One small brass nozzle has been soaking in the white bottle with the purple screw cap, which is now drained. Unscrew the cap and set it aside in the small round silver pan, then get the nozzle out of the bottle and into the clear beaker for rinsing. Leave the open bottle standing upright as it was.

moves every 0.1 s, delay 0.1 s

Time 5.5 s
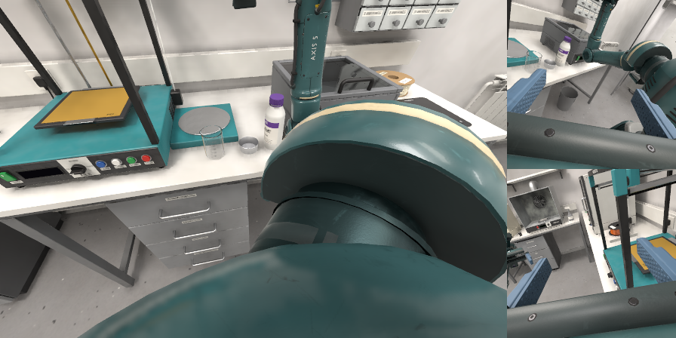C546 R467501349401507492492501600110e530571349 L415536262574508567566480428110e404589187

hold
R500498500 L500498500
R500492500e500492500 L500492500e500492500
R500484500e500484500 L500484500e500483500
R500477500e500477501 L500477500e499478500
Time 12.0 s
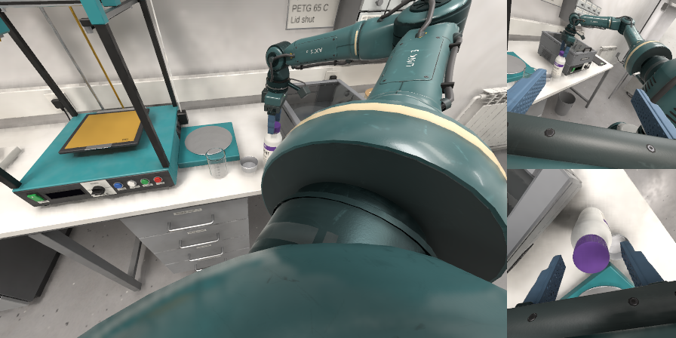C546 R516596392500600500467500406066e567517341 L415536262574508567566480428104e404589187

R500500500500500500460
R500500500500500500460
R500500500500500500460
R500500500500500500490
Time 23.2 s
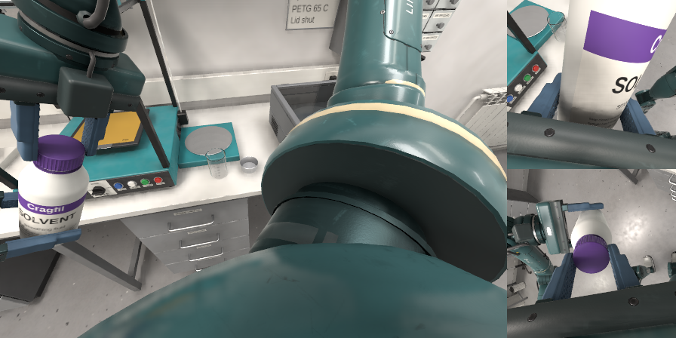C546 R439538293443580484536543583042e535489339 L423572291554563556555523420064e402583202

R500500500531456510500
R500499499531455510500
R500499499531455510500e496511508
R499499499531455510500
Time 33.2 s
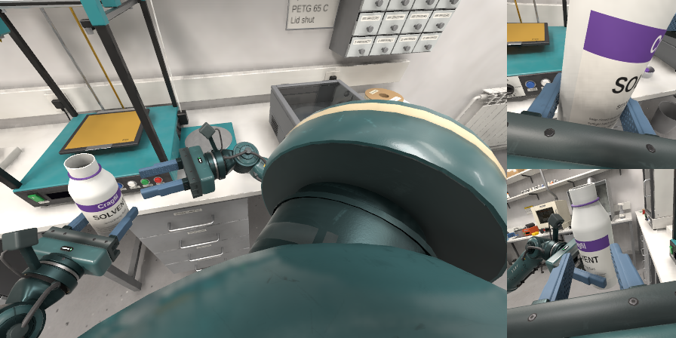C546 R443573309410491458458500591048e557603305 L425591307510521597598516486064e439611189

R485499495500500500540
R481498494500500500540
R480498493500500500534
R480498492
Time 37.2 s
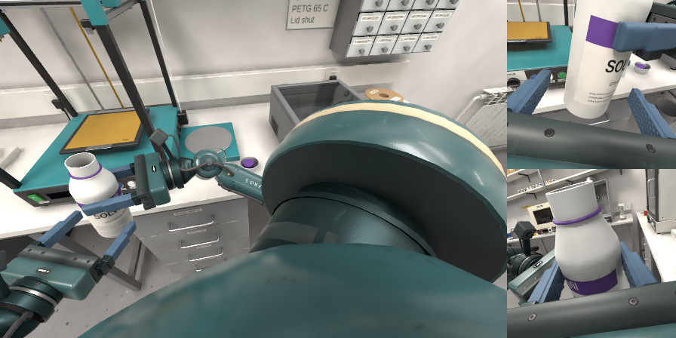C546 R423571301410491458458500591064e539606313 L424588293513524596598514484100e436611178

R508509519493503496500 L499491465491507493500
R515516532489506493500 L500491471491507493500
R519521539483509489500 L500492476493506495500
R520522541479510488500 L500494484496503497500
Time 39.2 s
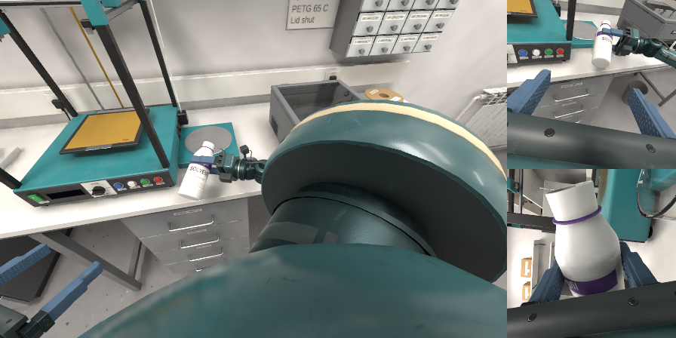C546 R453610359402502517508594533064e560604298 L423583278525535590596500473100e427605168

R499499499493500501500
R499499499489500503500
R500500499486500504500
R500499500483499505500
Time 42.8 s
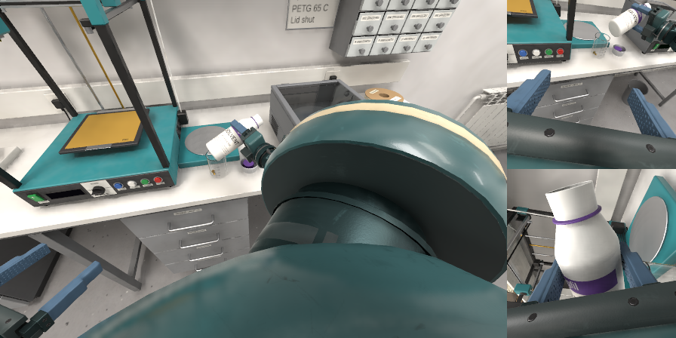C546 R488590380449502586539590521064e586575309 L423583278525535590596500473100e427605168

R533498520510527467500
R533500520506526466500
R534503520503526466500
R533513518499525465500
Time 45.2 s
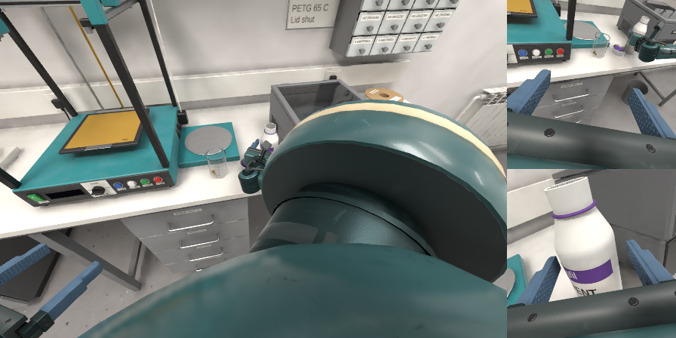C546 R513614387533519592594500466085e567585324 L423583278525535590596500473100e427605168

R487502465473497508500
R488502469472496509500
R489501472474497508500
R490500475480498506500
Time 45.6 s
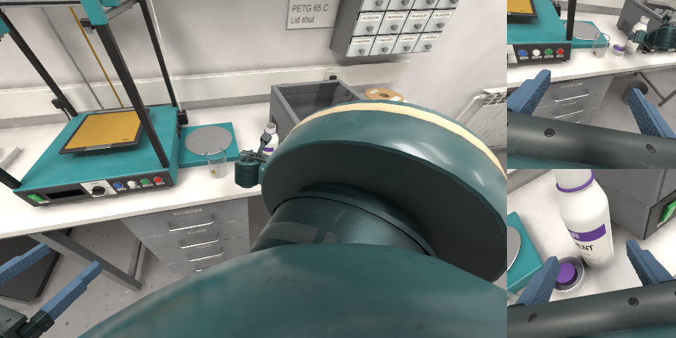C546 R508615373524557578596499471085e569585322 L423583278525535590596500473100e427605169

R491499478485498505500
R495499487491499503500
R499499496
R500500500500500500500
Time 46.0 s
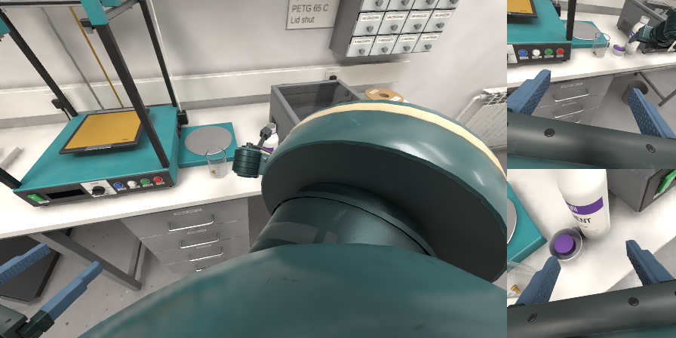C546 R506615367520569570596500472085e568586321 L423583278525535590596500473100e427605169

hold
hold
hold
hold
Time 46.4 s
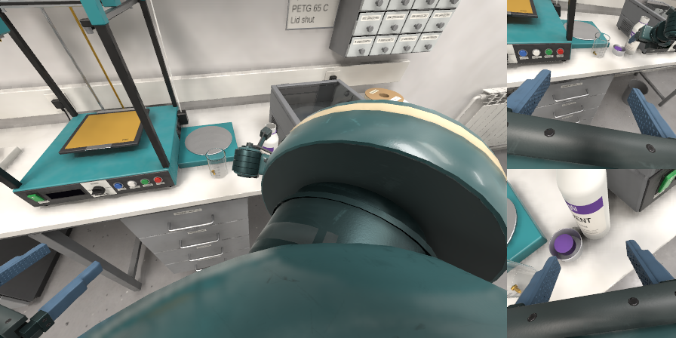C546 R506615367520569570596500472085e568586321 L423583278525535590596500473100e427605168

hold
hold
hold
hold
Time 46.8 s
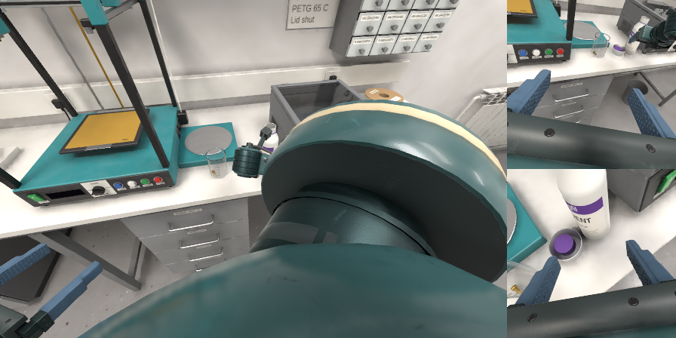C546 R506615367520569570596500472085e568586321 L423583278525535590596500473100e427605168

hold
hold
hold
hold
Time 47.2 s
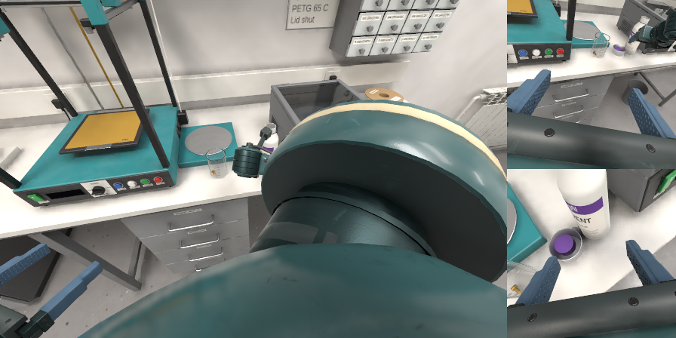C546 R506615367520569570596500472085e568586321 L423583278525535590596500473100e427605168

hold
hold
hold
hold
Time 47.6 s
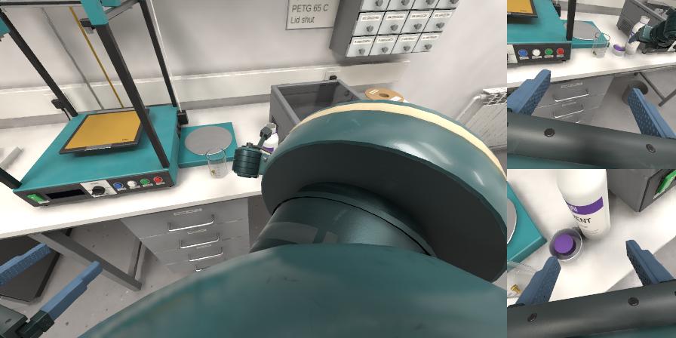C546 R506615367520569570596500472085e568586321 L423583278525535590596500473100e427605168

done
